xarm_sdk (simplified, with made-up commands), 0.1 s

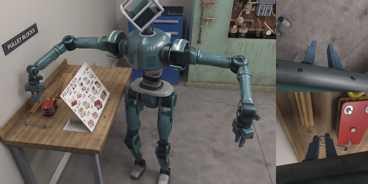R 421 -642 101, 23 2 -97, -48 87 -9, 15. L 309 622 100, 0 0 -100, 80 60 0, 26. Base. Camera 1339 565 1042, -75 -37 -56, -42 91 -4
right.set_servo_cartesian([421.0, -642.3, 100.7, -174.6, 12.0, -150.2])
right.set_gripper_position(117)
left.set_servo_cartesian([308.9, 622.0, 100.5, 179.9, 0.0, 127.0])
left.set_gripper_position(203)
base.move(0.0, 0.0, 0.0)

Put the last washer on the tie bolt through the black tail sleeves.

right.set_servo_cartesian([422.3, -592.1, 103.7, -175.1, 12.0, -138.8])
right.set_gripper_position(93)
left.set_servo_cartesian([309.0, 621.9, 100.5, 179.9, 0.0, 126.9])
